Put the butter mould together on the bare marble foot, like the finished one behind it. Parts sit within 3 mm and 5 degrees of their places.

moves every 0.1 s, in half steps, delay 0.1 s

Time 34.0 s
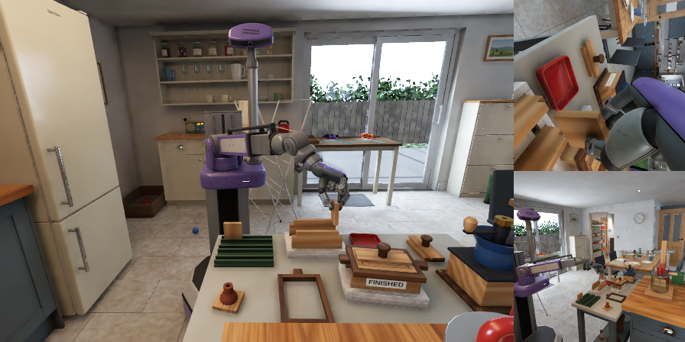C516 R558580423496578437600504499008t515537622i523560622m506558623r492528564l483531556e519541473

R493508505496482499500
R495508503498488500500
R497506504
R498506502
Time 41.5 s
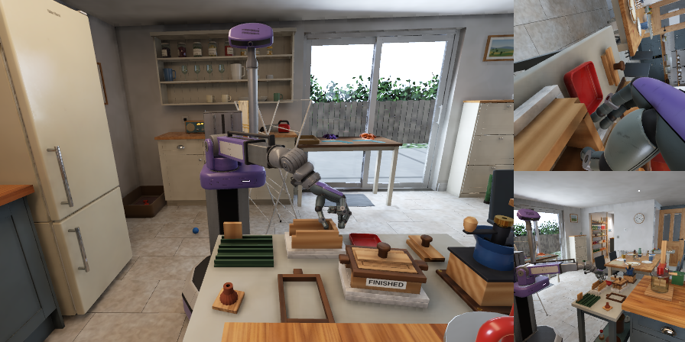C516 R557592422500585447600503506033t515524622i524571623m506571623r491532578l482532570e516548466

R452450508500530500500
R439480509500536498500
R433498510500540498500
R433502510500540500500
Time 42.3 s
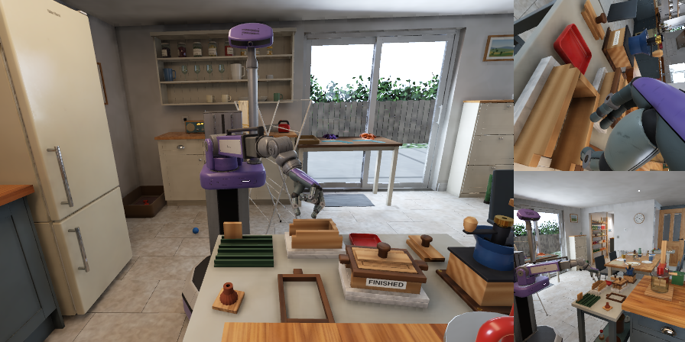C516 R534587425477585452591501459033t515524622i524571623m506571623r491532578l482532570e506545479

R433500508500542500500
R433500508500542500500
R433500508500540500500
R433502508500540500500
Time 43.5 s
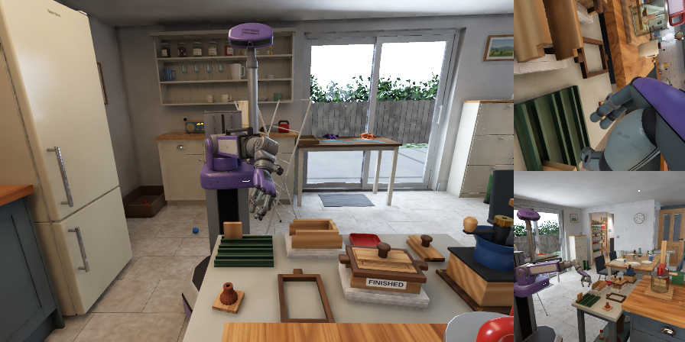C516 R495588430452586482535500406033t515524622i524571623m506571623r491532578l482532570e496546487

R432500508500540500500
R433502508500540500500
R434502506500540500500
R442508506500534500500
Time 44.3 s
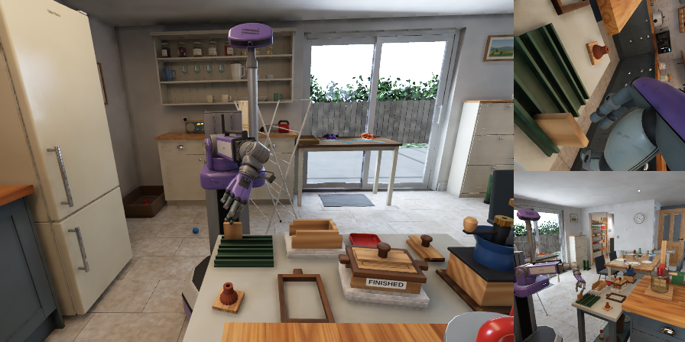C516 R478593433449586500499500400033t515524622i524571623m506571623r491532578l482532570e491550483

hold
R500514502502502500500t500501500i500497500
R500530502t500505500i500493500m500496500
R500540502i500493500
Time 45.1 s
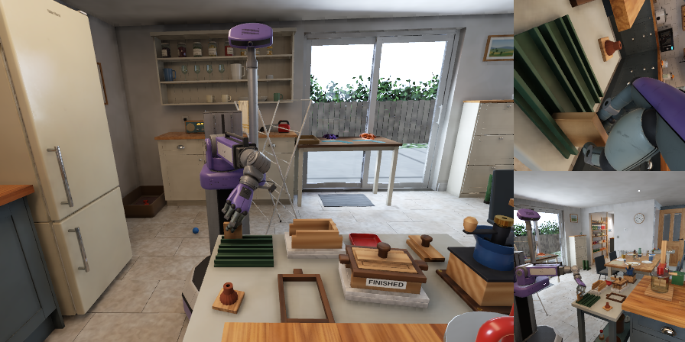C516 R478601433449586502498501400016t515531622i524559622m506565623r491532578l482532570e491557483

Rt500505500i500496499m500496500
Rt500505500i500495499m500496500
Rt500499500i500499500m500496500
Rt500499499i499500500m500496500
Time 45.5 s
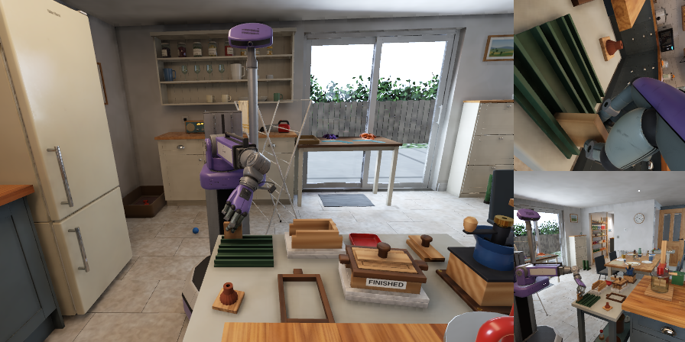C516 R478602433449586502498501400011t515534623i525558622m506560623r491532578l482532570e491557483

Rm500496500
Rm500496500
Rm500495500
Rt501505499i500498500m500499500
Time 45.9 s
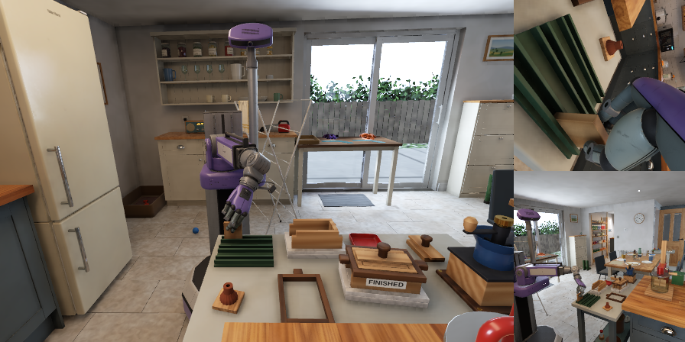C516 R478602433449586502498501400011t515532622i524558622m506556623r491532578l482532570e491557483

Rt501510497i499496499m500498498r500499497l501500498
Rt502514495i499494498m499496497r500499496l501499496
Rt501513496r500499496l502499496
Rm499494497r500499496l502499496
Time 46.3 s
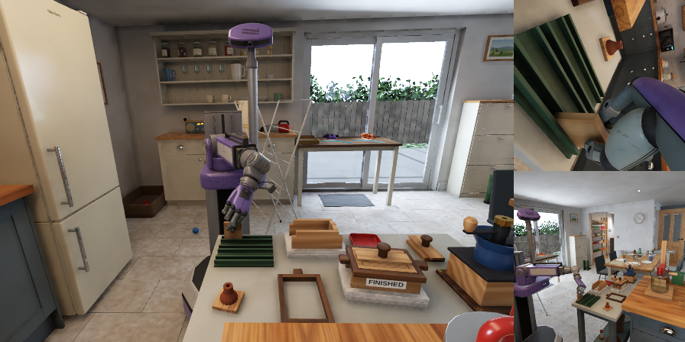C516 R478602433449586502498501400008t515534621i523558622m506557623r492531576l482532567e491557483

R498488502r500499496l502500496
R498466502r500499496l501499496
R502436500500498500500r500499496l501499496
R508408499500492502500r500499496l500499496
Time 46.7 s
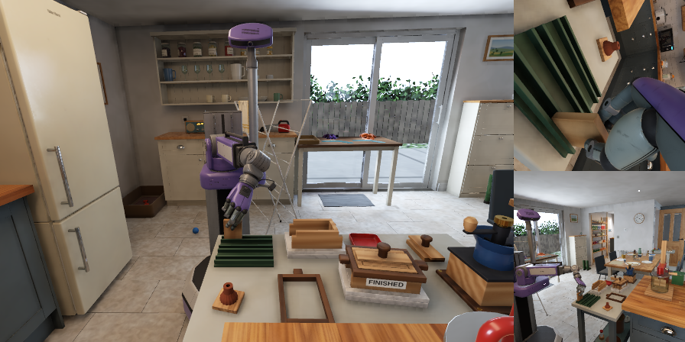C516 R478596433449586501499501400008t515534622i523558622m506557622r492530571l484530562e491553483

R521408498498482502500
R533430498497470504500r500499496
R543458496497462504500
R547476496497458504500r500500496l500501499
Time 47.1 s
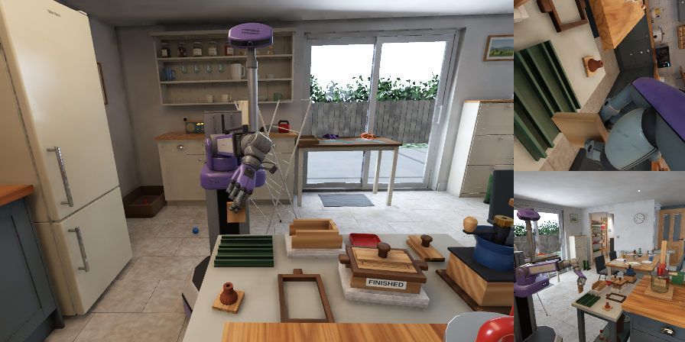C516 R484583432448585492515500401008t515534622i523558622m506557622r492528568l483530558e493542486

R548484494497458504500
R545488496497456504500
R546488494498458502500r500500497l501501500
R544488494498458502500
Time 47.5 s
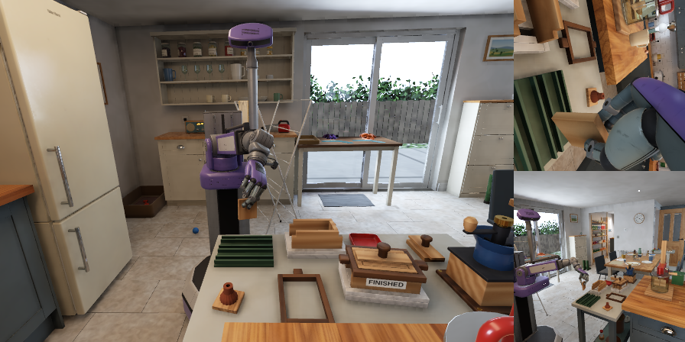C516 R493580430450583476542499409008t515534622i523558622m506557622r492529566l483531557e493541489

R544488494498458502500
R543488496497456504500
R543488496498458502500
R544488494498458502500
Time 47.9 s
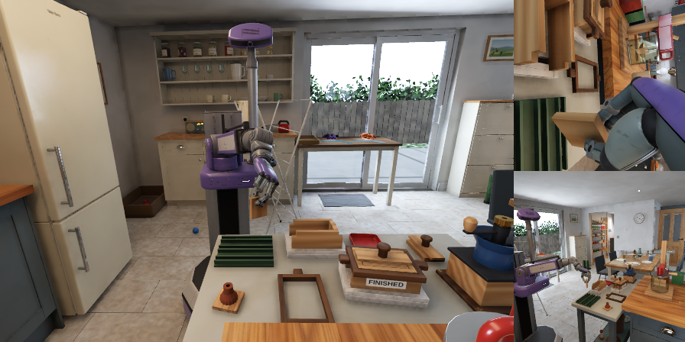C516 R501578429455582464563499422008t515534622i523558622m506557622r492529565l484531556e493540489

R544488494498458502500
R544486494497458504500
R542486493499458504500
R544486494500458502500
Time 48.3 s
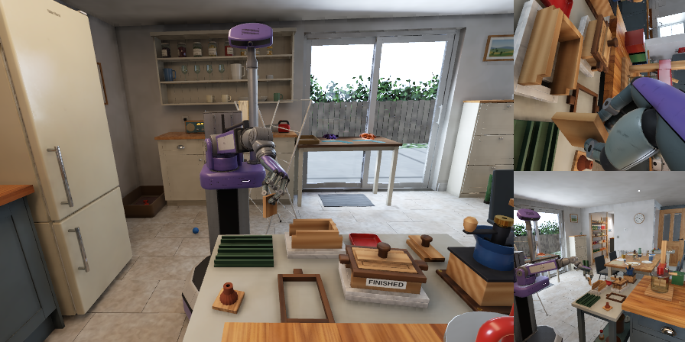C516 R512576427466580450583501445008t515534622i523558622m506557622r492529565l484531556e493538487

R542488493500458502500
R544488494498456502500
R542488493498456502500
R542488493498458502500t500511496i499494498
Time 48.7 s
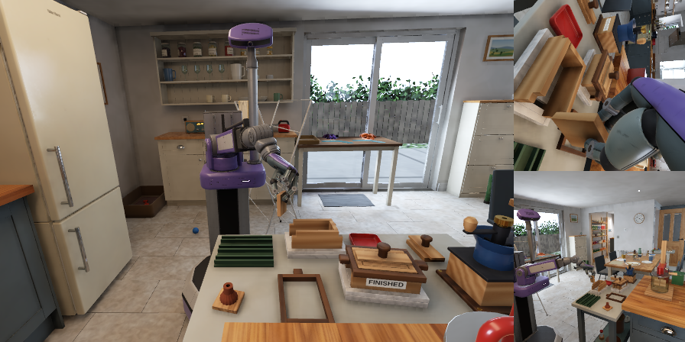C516 R521573425480579442595502470008t515534622i523558622m506557622r492529565l484531556e494536482

R542496493497458504500
R540512493497460504500
R530528493500470502500
R515540497500482500500
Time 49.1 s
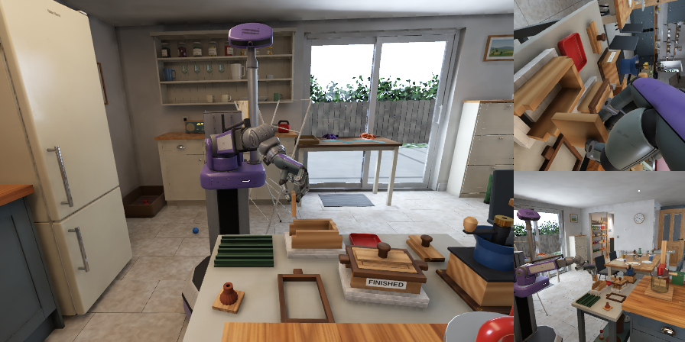C516 R529575423493578438600504494008t514534622i523557621m506557622r492529565l484531556e495538476

R504534499
R498520502
hold
hold
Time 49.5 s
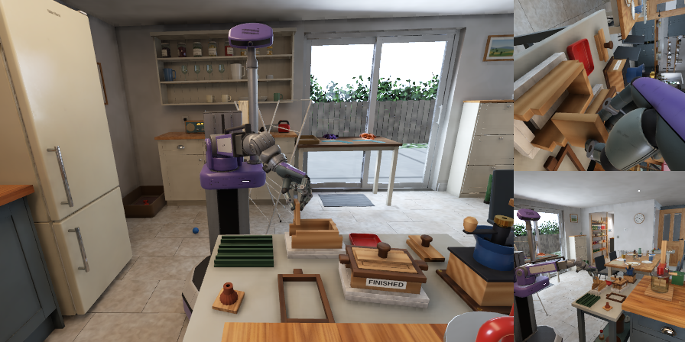C516 R530580423495578437600504497008t514534622i523557621m506557622r492529565l484531556e495541475

hold
R498500502
R500504502501502504500
R500508502
R500510502
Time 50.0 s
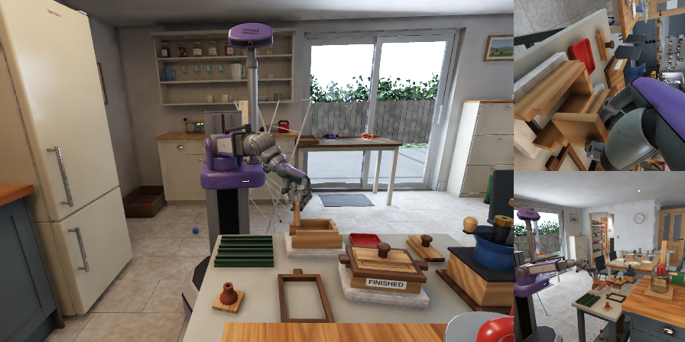C516 R530581423493578438600506497008t514534622i523557621m506557622r492529565l484531556e496542475

R498508502
R498506502
R500504502
R499502504502500500500
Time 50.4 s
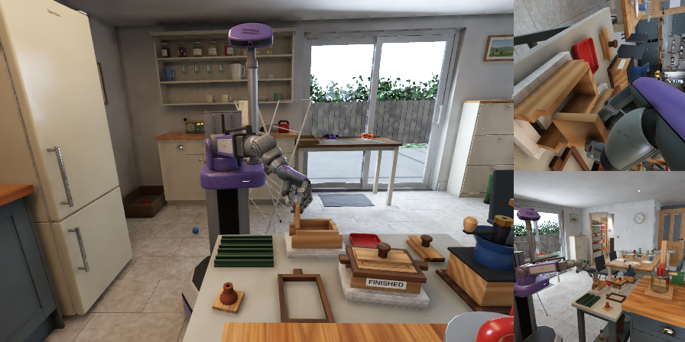C516 R530583423493578438600506496008t514534622i523557621m506557622r492529565l484531556e496543475

R497502504506500501500
R498502500510500500500
R499504496514500501500
R501506494515500505500
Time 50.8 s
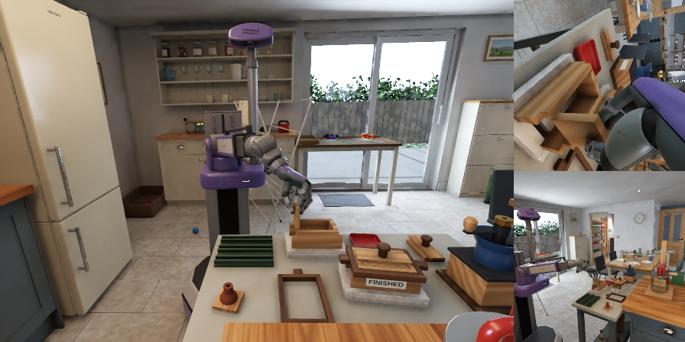C516 R530584423493581442600506497008t514534622i523557621m506557622r492529565l484531556e496543473

R501506494515500509500
R503508494510500510500
R503508496506500511500
R502510498504500511500
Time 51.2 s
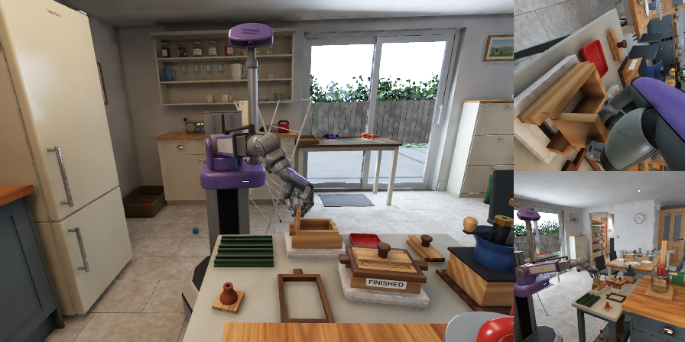C516 R531586422488585449599513498008t514534622i523557621m506557622r492529565l484531556e500541468

R502510500502500511500
R504510501500500512500
R504510501500500512500
R504510501500500512500
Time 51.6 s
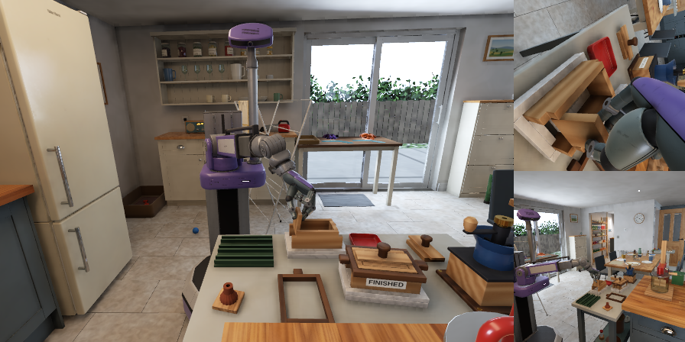C516 R532588422481584449598521498008t514534622i523557621m506557622r492529565l484531556e504542468

R502510500500500512500
R504510501500500512500
R504510501500500512500
R504512501500500512500
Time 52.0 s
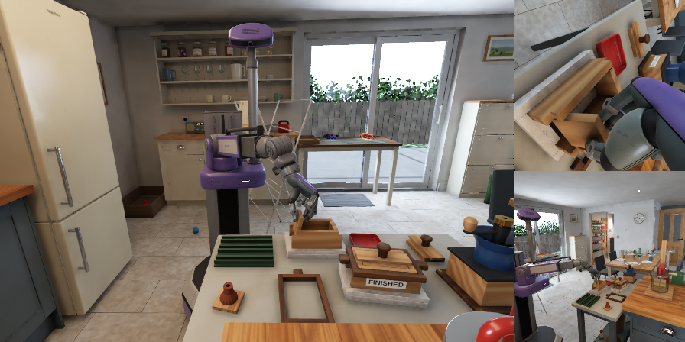C516 R532590422475583449596527498008t514534622i523557621m506557622r492529565l484531556e507543467

R502512502500500512500
R504510503500500510500
R504510501500500510500
R504510501500500510500
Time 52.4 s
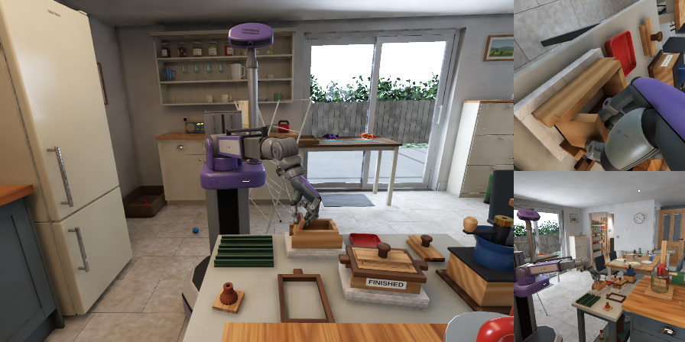C516 R533593422469580449594535498008t514534622i523557621m506557622r492529565l484531556e511544467

R504512501500500510500
R502512502501500506500
R500510502
R498510502
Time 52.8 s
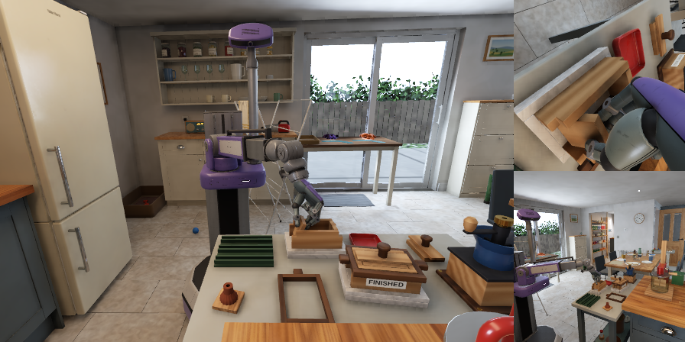C516 R534596422465579450592540498008t514534622i523557621m506557622r492529565l484531556e514546467

R498510502
R498508502
R498506502
hold
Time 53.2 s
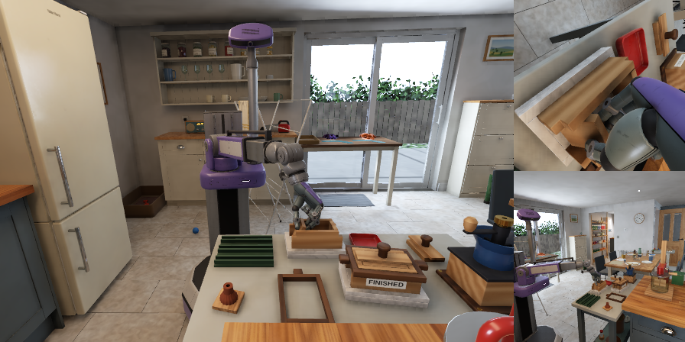C516 R534597422465579450592540498008t514534622i523557621m506557622r492529565l484531556e514547467

R500502502500500498500
R502500500499500496500
R498498502500500488500
R492498501500500480500
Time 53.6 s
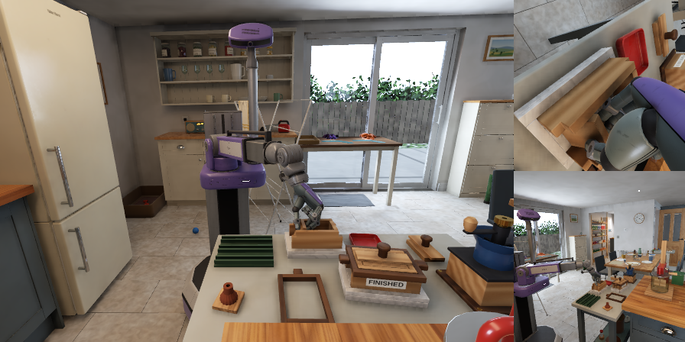C516 R534598422467580450593537498008t514534622i523557621m506557622r492529565l484531556e513548467

R486498501499500473500
R484500501499500469500
R482502501499500469500
R482502501499500473500
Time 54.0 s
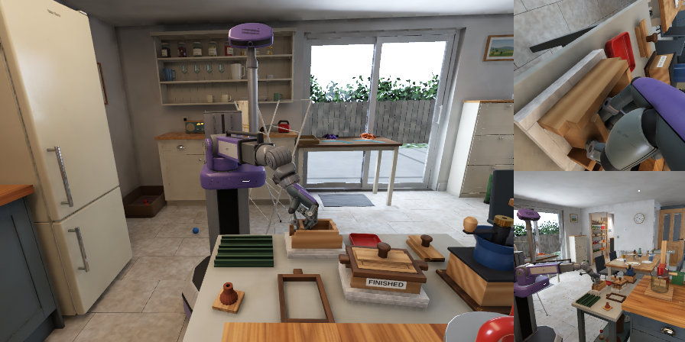C516 R532599422482584450598519498008t514535622i523557621m506557623r492529565l484531556e503551468

R484504501498500477500
R486504501499500482500
R489504502500500488500
hold
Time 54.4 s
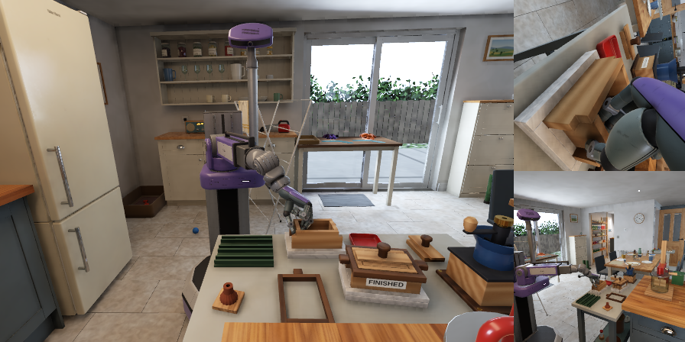C516 R530600422493586449600507498008t514534622i523557621m506557622r492529565l484531556e497554469

R496500501500500498500
hold
hold
Rt502510497i499495499
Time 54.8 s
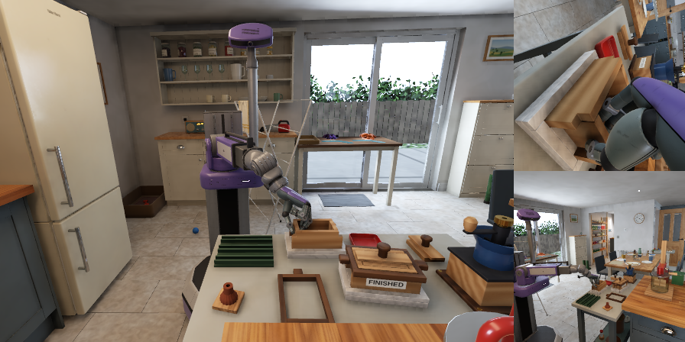C516 R530600422493586449600506498008t514534622i523557621m506557622r492529565l484531556e496554468

Rt501504499i500498500m500498499r500500499
Rt500499500i500500499m500501500r500500499l500499500
Ri500501500r499500500l499500500
Rt500499500i500503501m500501500r499500500l500501500
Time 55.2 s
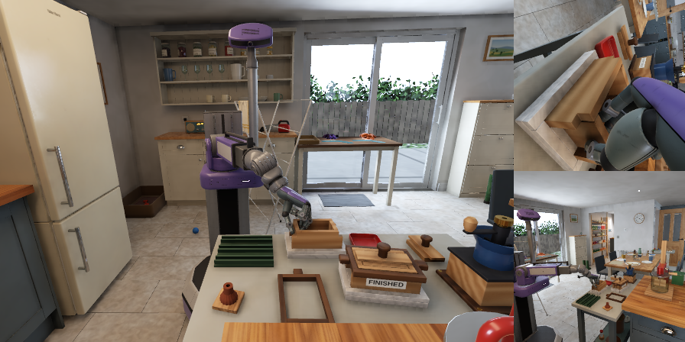C516 R530600422493586449600506498011t514533622i524558622m506558623r492529565l483531556e496554469

Ri501504501m500501500r501500500l501501500
Rt500498500i500502500m500503500r501500500l501500500
Rt500494500i500506500m500507500r500500503l500499503
Rt501492500i500510500m500511500r499501507l499500504
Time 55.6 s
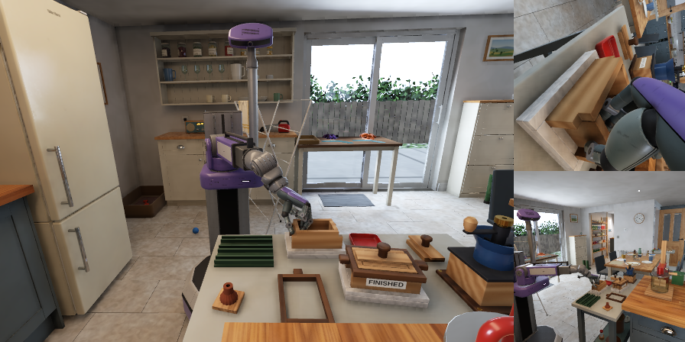C516 R530600422493586449600506498014t514532622i524561623m506560623r493529565l483532556e496554468

Ri500510500r499501505l499500506
Rr499502508l499501510
Ri500502500m500502500r500502507l500501509
Ri500499500r500501504l500500506
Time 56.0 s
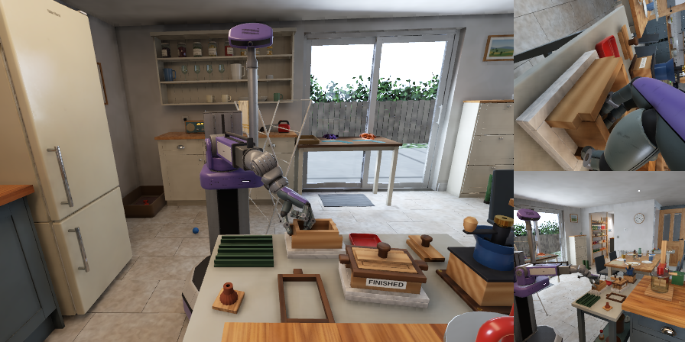C516 R530600422493586449600506498032t515525622i524572622m506570623r491530575l482532567e496554468

Rr500501502l500501504
R498494502
R498476502r500500501
R498450502i500501500
R498434500
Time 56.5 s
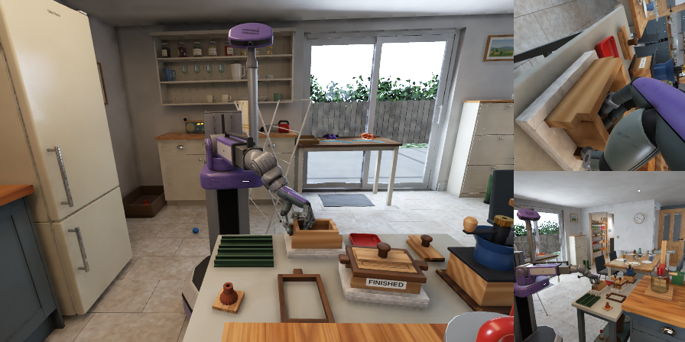C516 R530598422493586449600506498032t515524622i524570622m506571623r492531578l482532570e496551469

R498436502
R498454500
hold
hold
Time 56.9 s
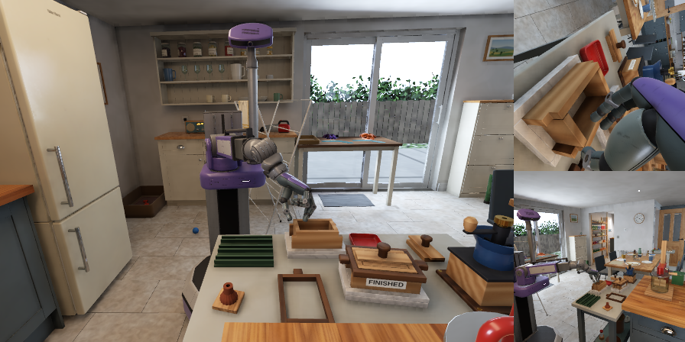C516 R530588422493586449600506498032t515524622i524571623m506571623r492531578l482532570e496544468

hold
Rt500499500i500502500
Rt500488503i500515500m500508501r499501503l500500501
Rt499468501i500537492m500526498r497516523l498505511
Rt499451492i498545485m499547490r495552537l492530531
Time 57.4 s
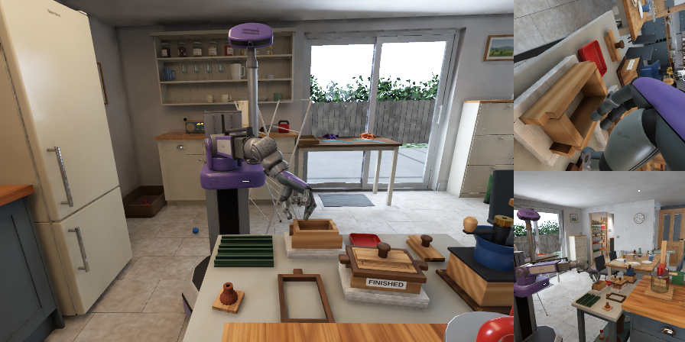C516 R530587422493586449600506498045t514518624i524580623m506575623r491532580l482533571e496544468

Rt499455484i497542478m498549482r495584523l486567525
Rt501469482r497579501l488583495
Rt501486488i499512489r501549488l494559481
Rt501494494i500504496m500507494r502518491
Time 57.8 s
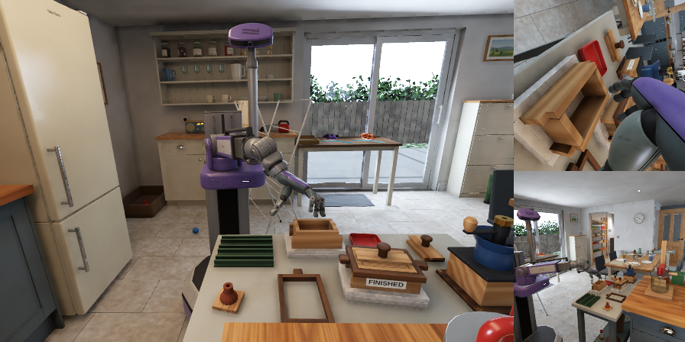C516 R530587422493586449600506498093t514466609i521628601m504627607r486617609l468608594e496544468

Rr502510493l501508491
R497498495t500502500i500497503m500496503r501500501l503498502
R496500479500500498500t500506504i500493507m500491508r500495505l503494507
R494504454502500498500t500509507i500490509m500488510r500490509l502492509
